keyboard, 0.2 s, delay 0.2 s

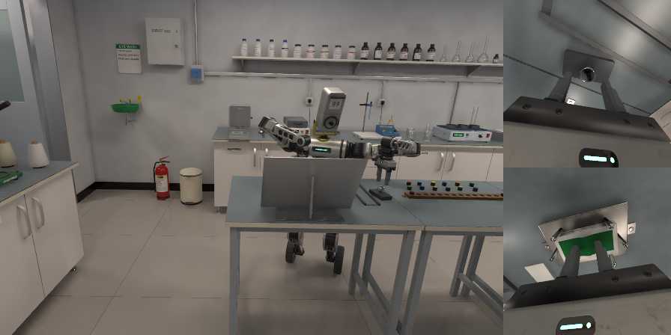R 287 543 1622, 0 100 0, -100 0 -1, 28. L 698 518 1522, 0 100 0, -23 0 97, 55. Base. Camera 605, 1 29 96, 100 -3 0

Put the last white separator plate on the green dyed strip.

R> r11
